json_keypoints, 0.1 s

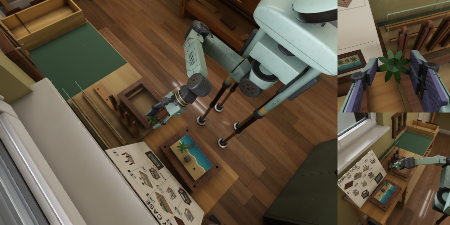R 707 -157 173, 69 -21 -69, -29 -96 1, 51. Base. Camera 878 69 894, -30 -27 -91, -76 64 7
{"arm": {"points": [624.4, -131.8, 255.9, 717.6, -122.9, 172.8, 697.3, -191.0, 173.2]}, "base": [0.0, 0.0, 0.000]}

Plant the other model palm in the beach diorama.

{"arm": {"points": [629.8, -72.9, 257.4, 722.0, -65.5, 173.5, 701.4, -131.6, 173.6]}, "base": [0.0, 0.1, 0.000]}
